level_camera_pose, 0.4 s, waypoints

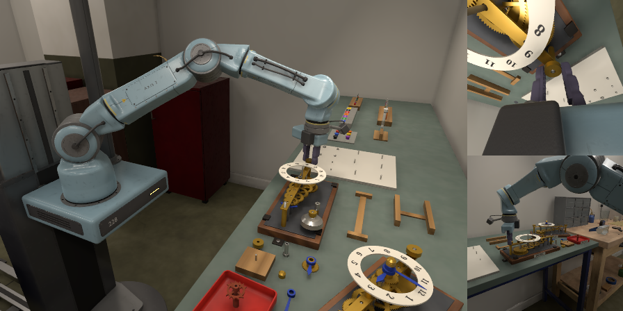R 231 369 792, 0 100 -1, -53 1 85, 23. Base. Camera 461, 0 41 91, 100 0 0
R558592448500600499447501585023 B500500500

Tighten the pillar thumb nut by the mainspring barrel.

R558592448500600499447501585034
